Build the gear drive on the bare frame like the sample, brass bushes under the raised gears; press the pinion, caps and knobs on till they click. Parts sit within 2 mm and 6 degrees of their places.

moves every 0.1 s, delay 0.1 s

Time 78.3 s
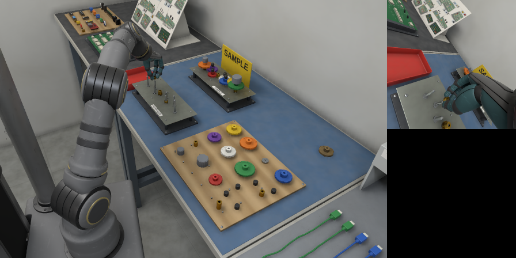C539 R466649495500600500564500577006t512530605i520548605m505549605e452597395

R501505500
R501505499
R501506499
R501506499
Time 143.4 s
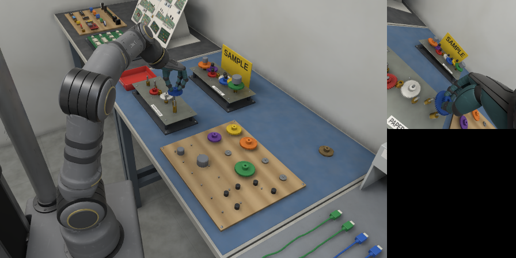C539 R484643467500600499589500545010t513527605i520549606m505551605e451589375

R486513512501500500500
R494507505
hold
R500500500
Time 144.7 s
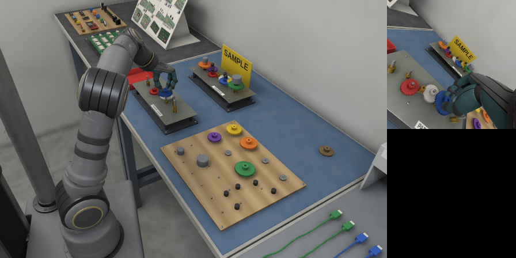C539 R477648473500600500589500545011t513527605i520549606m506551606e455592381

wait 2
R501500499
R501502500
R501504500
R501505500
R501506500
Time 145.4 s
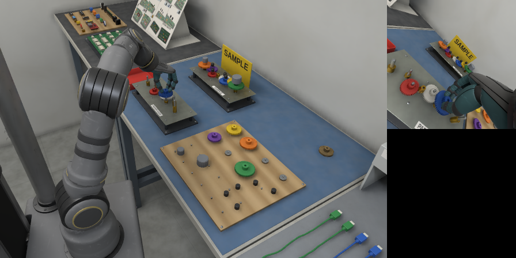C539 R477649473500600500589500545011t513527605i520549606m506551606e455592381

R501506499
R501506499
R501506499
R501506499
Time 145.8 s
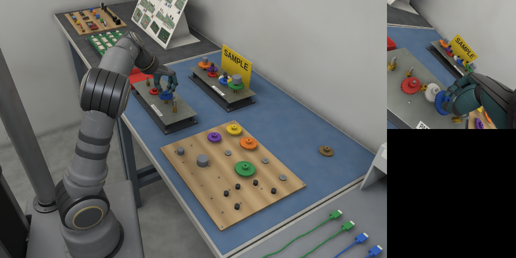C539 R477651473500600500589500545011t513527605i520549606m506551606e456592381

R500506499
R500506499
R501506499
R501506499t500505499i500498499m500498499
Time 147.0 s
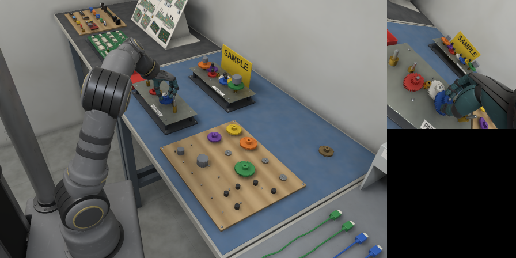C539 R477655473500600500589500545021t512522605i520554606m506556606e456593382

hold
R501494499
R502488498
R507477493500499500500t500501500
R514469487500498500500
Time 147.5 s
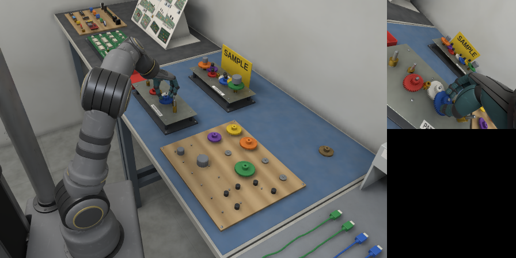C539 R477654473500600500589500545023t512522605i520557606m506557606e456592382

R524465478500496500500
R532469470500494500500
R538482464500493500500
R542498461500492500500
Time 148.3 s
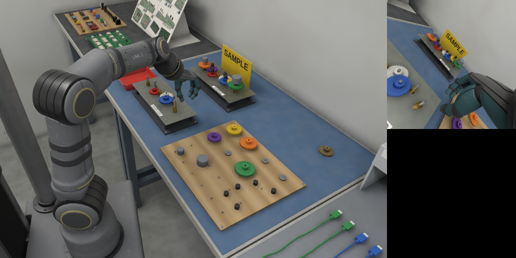C539 R497646455500600500583500556022t512522605i520557606m506557606e440587370

R544531460500492500500
R540529463500492500500
R532524470500494500500
R523517478500495500500
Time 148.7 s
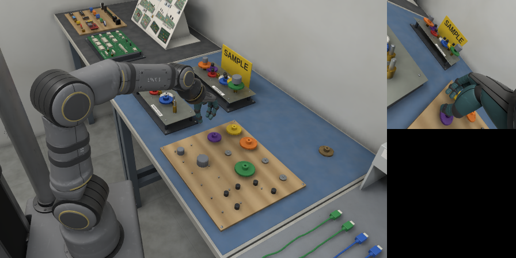C539 R511656442500600500578500563022t512522605i520557606m506557606e441587368

R514509487
R507504493
hold
hold
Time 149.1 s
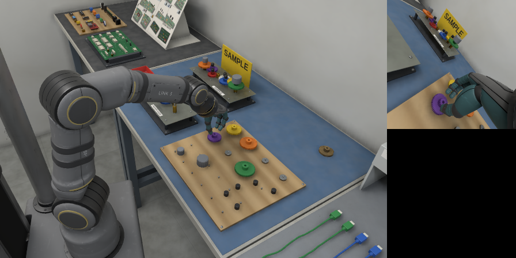C539 R517660437500600500575500566022t512522605i520557606m506557606e444587368

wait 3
R500500500
hold
hold
R500500500
hold
hold
R500505500
R500509500t500504500i500496500m499496500
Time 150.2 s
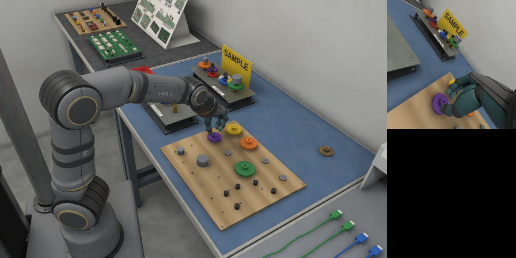C539 R516661437500600500575500566022t512522605i520557606m506557606e444587368

R500513500t500507500i500494500m499493500
R501512500i500494499m499493499
R501508499t500506499i500493499m500493499
Rt500501500i500494500m500499500
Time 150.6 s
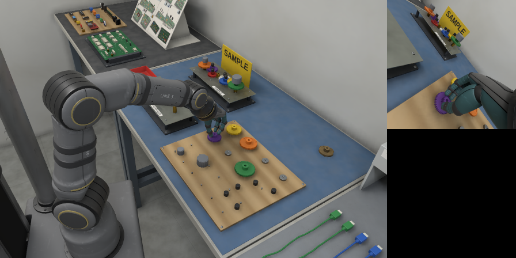C539 R516664437500600500575500566012t512527605i520552606m505551606e446587367

Rt500501499
Rt500506498i499500499m500497498
Rt501510497i499499498m500495498
hold
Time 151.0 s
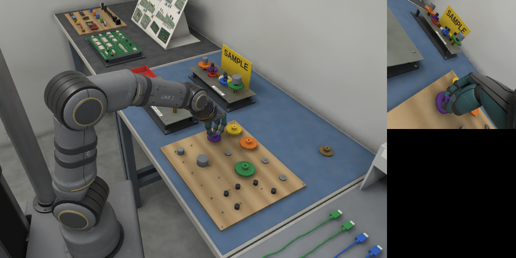C539 R516665437500600500575500566009t512528605i521548606m505550606e446587367

Ri499498499
hold
Ri499497499
hold
R500495499
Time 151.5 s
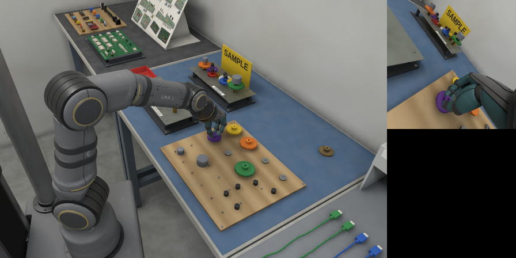C539 R516665437500600500575500566008t513529604i520550605m505550605e446587367

R500486499
R499479501
R496478505
R490478513
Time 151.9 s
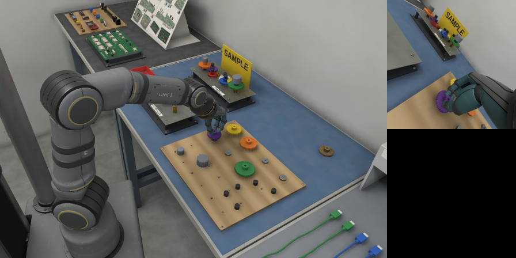C539 R516661437500600500575500566008t513529604i520550605m505550606e444587368

R480476523
R471471534500499500500
R463468542
R459467547500499500500
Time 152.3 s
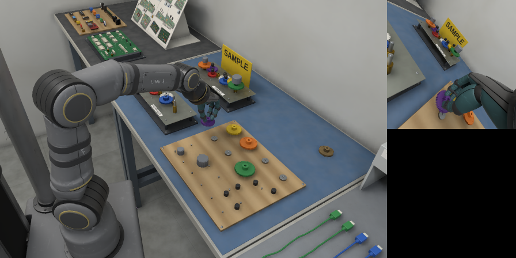C539 R510653445500600500575500567008t513529604i520550605m505550606e441587368

R458467548500499500500
R457470549500499500500
R457475550500498500500e532506511
R456485551t500507498
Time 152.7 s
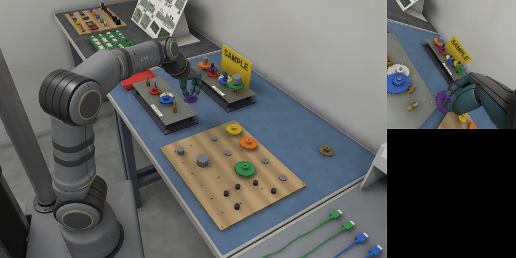C539 R496643460500600500574500568008t513529604i520550605m505550606e444587370

R455496552
R454505553501499500500
R453510554
R455513552501499500500
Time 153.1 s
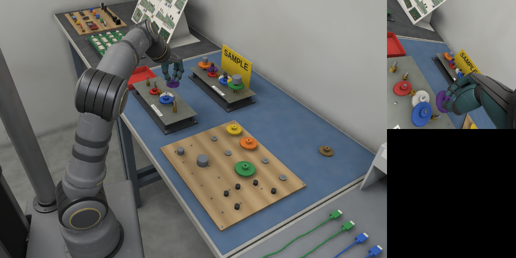C539 R481641477500600499573501569008t513529604i520550605m505550606e455591378

R458515548501498500500
R465515539
R476513527
R486509515
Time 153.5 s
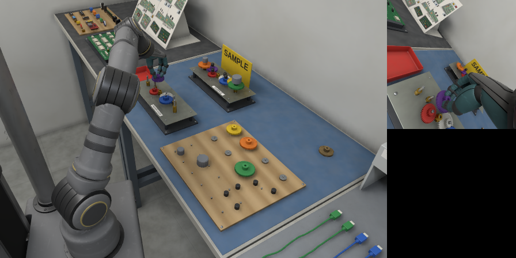C539 R468646493500600500572500570008t513529604i520550605m505550606e458598393

hold
hold
hold
hold
hold
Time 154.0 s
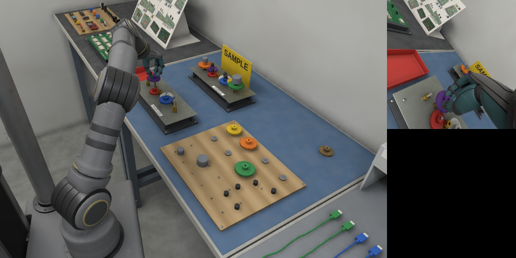C539 R466648496500600500571500570008t513529604i520550605m505550606e458600397

Rt499507498m500494497
R501499499
hold
R502499499
hold
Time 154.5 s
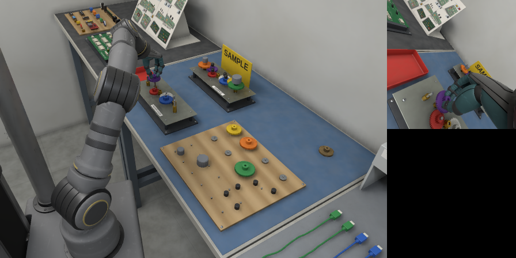C539 R466648496500600500571500570008t512529605i520549605m506550605e458600397

R501499499
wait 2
R501500499
R501501499
R501503499
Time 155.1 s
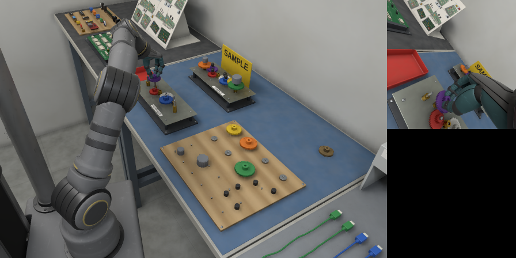C539 R466648496500600500571500570008t512529605i520549605m506550605e458600397

R501504499
R501505499
R501505499
R500506499
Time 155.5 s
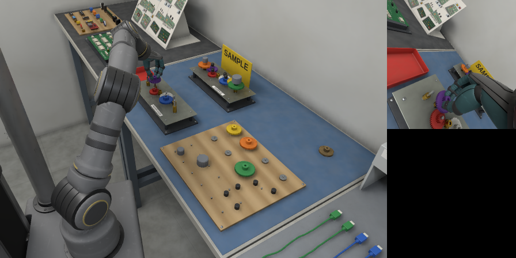C539 R466649495500600500571500570008t512529605i520549605m506550605e458600397

R500506499
R500507499
R501507499
R501507499
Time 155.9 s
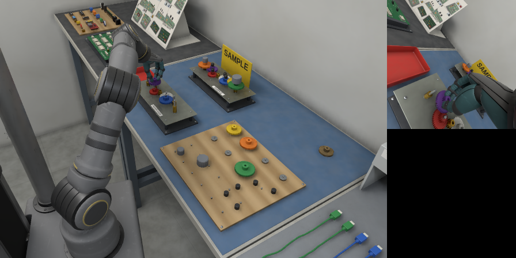C539 R466652495500600500571500570008t512529605i520549605m506550605e458600397

R501507499
R500507499t500504499i500499500m500497499
R500507499t499500500i500499500m500500501
R500506499t500499500i500501500m500501500
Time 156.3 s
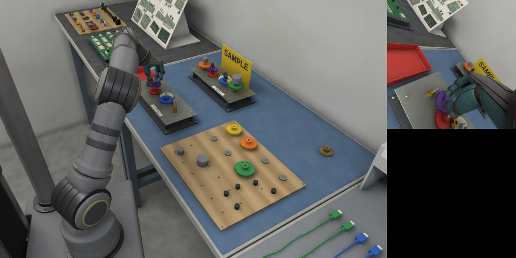C539 R466654495500600500571500570009t512529605i520550605m506550605e458601397

Rt500498500i500502500m500501500
Rt500498500i500503500m500502499
R501500499t500497500i500503500m500503500
Rt500494500i500505500m500506500
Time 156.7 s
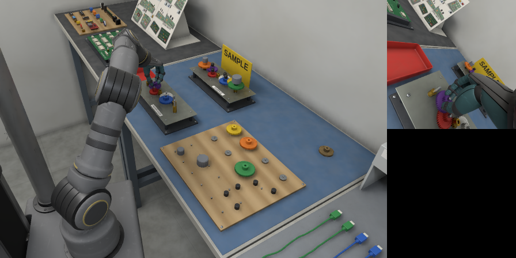C539 R466655495500600500571500570013t512527605i520552605m506552605e458601397

Rt500493500i500503500
Ri500502500m499505499
R501499499m499502499
R503495498t501501500m499500500
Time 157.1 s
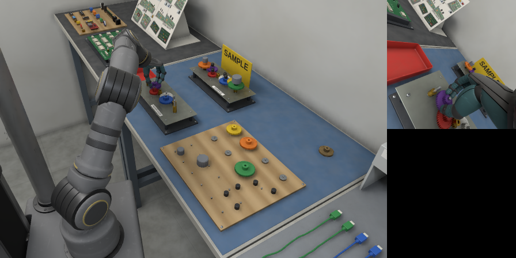C539 R466655495500600500571500570024t512520605i520556605m505558605e458601397

R507489495m500499501e504498495
R517483488
R529479479t500501500m501499500
R542481469
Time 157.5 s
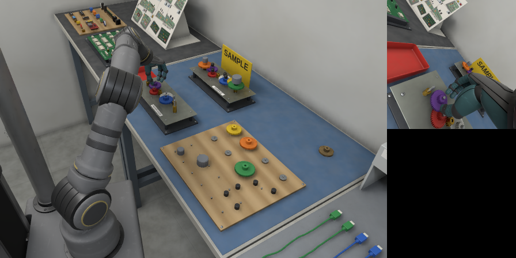C539 R469652493500600500571500570023t513522605i520556605m505557606e459600395

R551485462m500499500
R557494458
R559502456
R560509456
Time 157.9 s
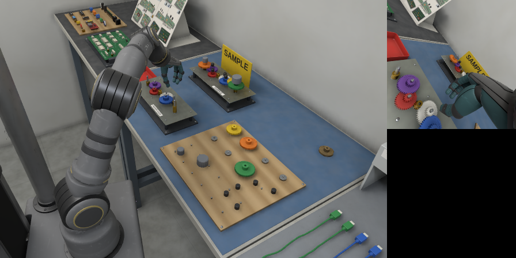C539 R485648482500600500571500570022t513522605i520556605m505556605e460595384

R560513456e505494472
R560515456e508498475
R559516456e511500477
R559516456
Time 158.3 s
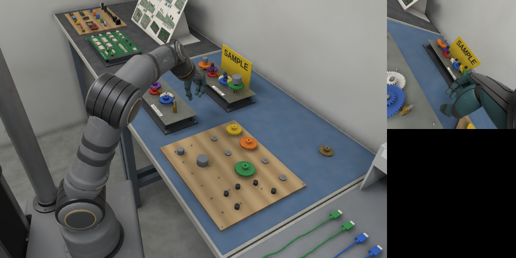C539 R504652468500600500571500570022t513522605i520556605m505556605e461592375

R559517456
R558516458
R554515461
R544512468
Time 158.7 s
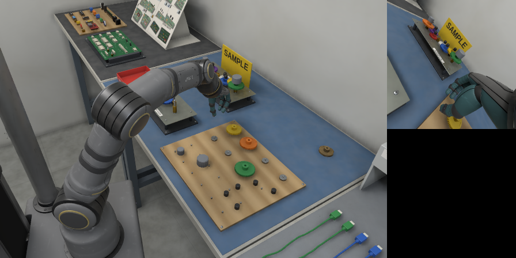C539 R522658454500600500571500570022t513522605i520556605m505556605e466593368

R532509476
R518505486
R509502493
hold
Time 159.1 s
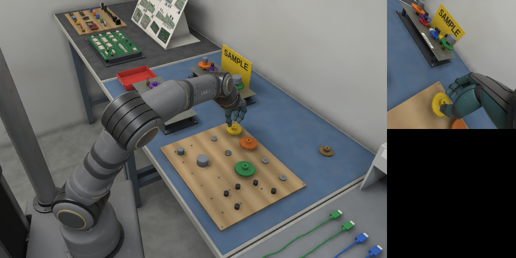C539 R532661446500600500571500570022t513522605i520556605m505556605e471596364

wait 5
R499500500
hold
hold
hold
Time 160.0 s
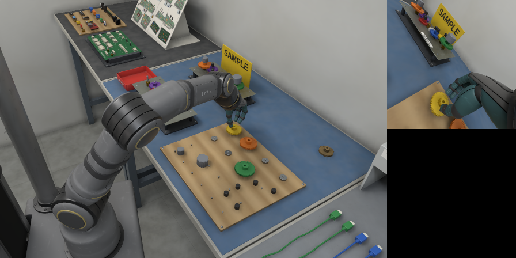C539 R533661446500600500571500570022t513522605i520556605m505556605e471596364

R500504500
R500509500t500503500i500498500m500497500
R500513500t500505500i500496500m500495500
R500512500t500505500i500496500m500494500
R500508499t500505500i500496500m500494500
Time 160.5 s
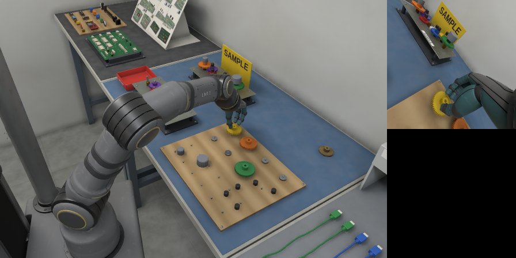C539 R533663446500600500571500570018t513524605i520554605m505554606e471596364

Rt500505500i500495500m500494500
Rt500500499m500499499
Rt500500499i500495500
Rt500503499i500499500m500498499
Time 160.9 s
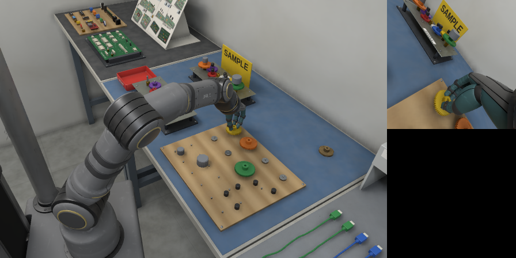C539 R533665446500600500571500570010t513527605i520549605m505550606e472596364

Rt500508499i499499499m500495499
hold
Ri499498499
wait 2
R501491500
R500482500
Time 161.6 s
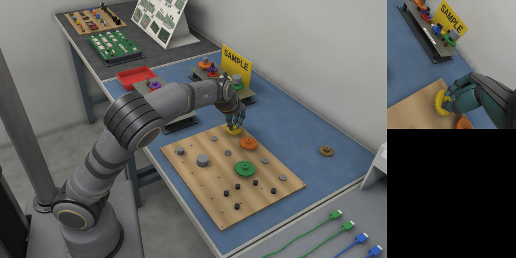C539 R533665446500600500571500570009t513528605i520549605m506550606e472596364

R497478502
R490479504
R478479510e486492501
R466476515e479489504
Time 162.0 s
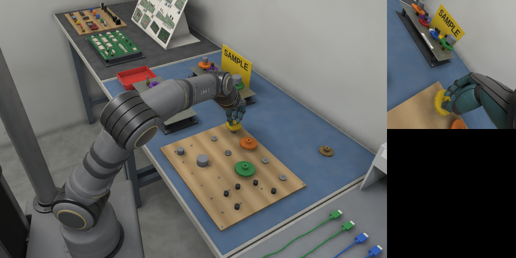C539 R532659447500600500571500570009t513528605i520549605m506550606e470595364

R453472521e472487506
R445470525e468487509
R441470527e467488510
R440471527e469490510
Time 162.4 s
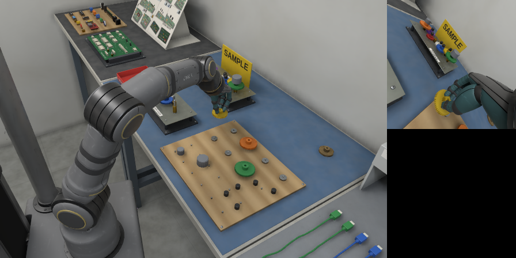C539 R519651453500600500571500570009t513528605i520549605m506550606e462592366

R439476527
R440482527
R443494526t500507498
R450504523500500500500
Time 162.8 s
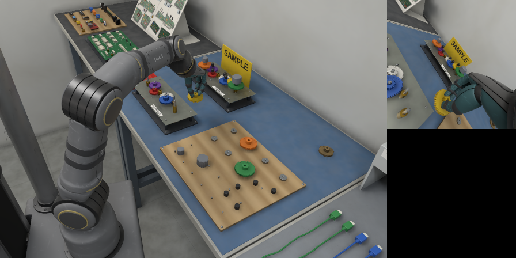C539 R499643462500600500571500570009t513528605i520549605m506550606e453589369

R463510517t500508497i500497499m500494497
R476510511t500509497
R489507505
hold
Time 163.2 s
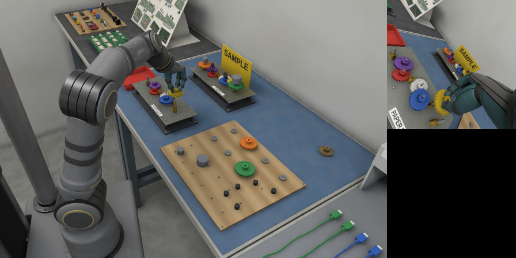C539 R485645469500600500572500570008t513528605i520549605m506549606e451589372

hold
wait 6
R502500499
R502502499
R502504499
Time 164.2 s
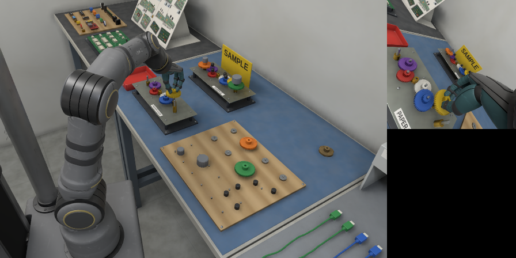C539 R484646469500600500571500570008t513528605i520549605m506550606e451589372

R502505499
R501506499
R501506499
R500506499
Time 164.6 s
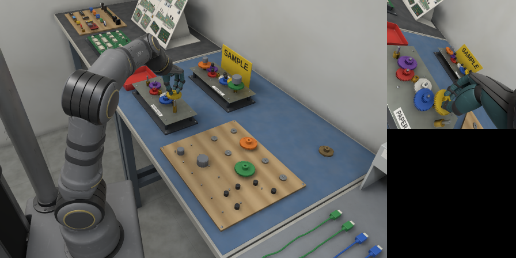C539 R484647469500600500571500570008t513528605i520549605m506550606e452589372

R500506499
R500506499
R501507500
R501506500
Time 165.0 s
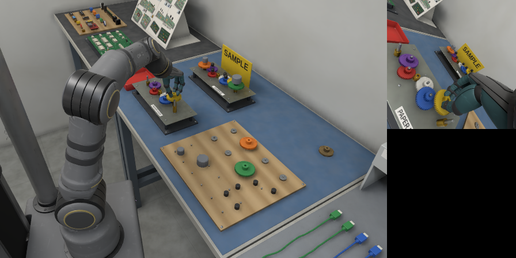C539 R484650469500600500571500570008t513528605i520549605m506550606e452589373

R501506500
R501506499t500504499i500499500m499497499
R501506499t500501500i500500501m500500501
R501505499t500499500i500501500m500501500
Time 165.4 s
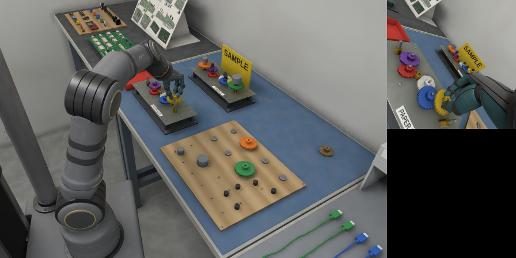C539 R484652469500600500571500570009t513528605i521549605m506550606e453589373

Rt500498500i500502500m500502500
Rt500498500i500503499m500502499
R500500499t500497500i500503500m500503500
Rt500495500i500505500m500507500
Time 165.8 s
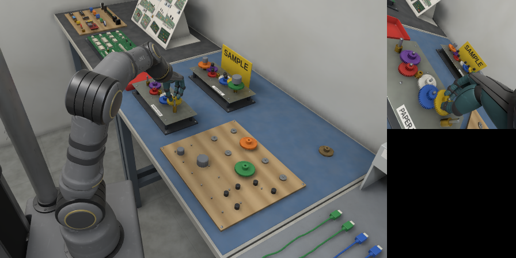C539 R484653469500600500571500570013t513526605i521551605m506552606e453589373

Rm500505499
Rt499496499i499503500m500504499
hold
Rt499500500m499500500
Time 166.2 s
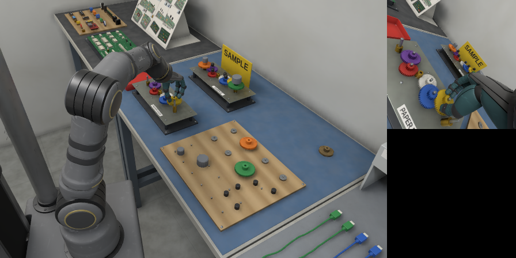C539 R484653469500600500571500570022t513522605i520555605m506557605e453589373

Rt500501500i500501500m500499500
R501497499
R501492499
R504484497
R510476493
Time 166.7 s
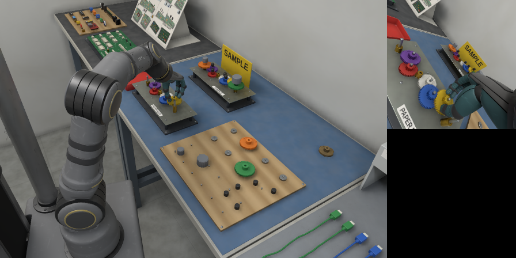C539 R484653469500600500571500570023t512522604i520557605m506557605e453589373

R521474486
R534476478
R545485470e492497488
R552494465
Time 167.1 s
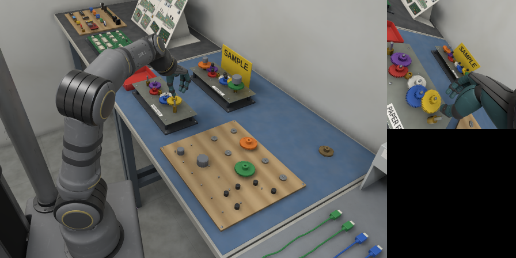C539 R489645466500600500571500570022t513522604i520557605m506557605e449588371

R556505462
R556514462
R556520462
R556523462
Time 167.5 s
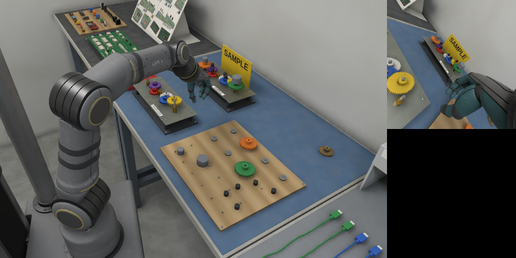C539 R506645454500600500571500570022t513522604i520557605m506557605e449588367

R556524462
R556524462
R554524464
R552523465
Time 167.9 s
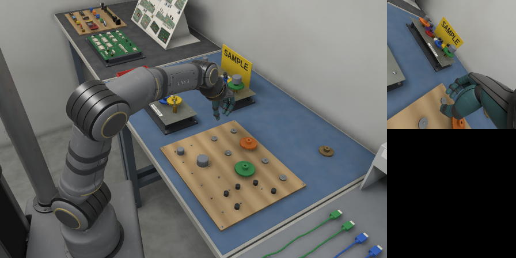C539 R524653442500600500571500570022t513522604i520557605m506557605e458590362

R545520470
R535515476
R523509484
hold
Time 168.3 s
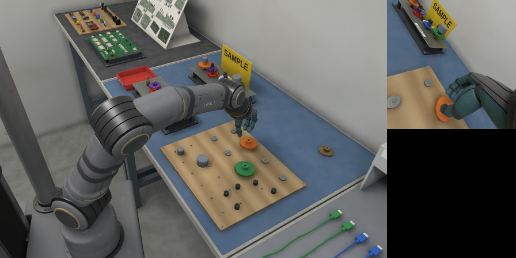C539 R539660432500600500571500570022t513522604i520557605m506557605e468595357

hold
R501500499
hold
hold
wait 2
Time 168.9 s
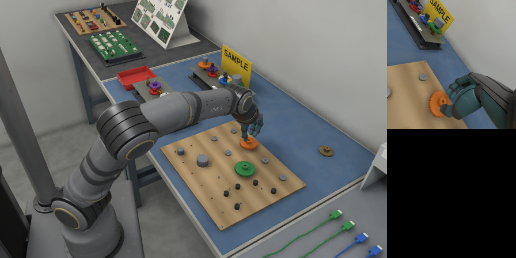C539 R542661430500600500571500570022t513522604i520557605m506557605e470596357

R499500500
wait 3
R500504500
R500509500t500502500i500497500m500498500
R500513500t500505500i500495500m500496500
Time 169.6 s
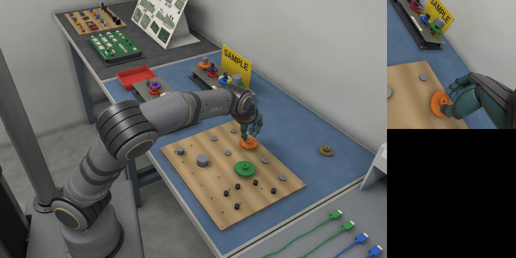C539 R542661430500600500572500570022t513522604i520557605m506556605e470596357

R500512500i500495500m500496500
R501508500t500504500i500495500m500496500
Rt500504500i500495500m500496500
Rt500499500i500494500m500501500
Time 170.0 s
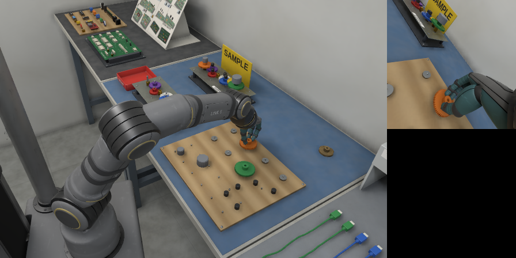C539 R542665430500600500572500570014t513526605i520551606m506553605e471596357

Rt500503499i500499499m499499499
R500501499t501508498i499498499m499497499
Rm500497499
Rt501506499
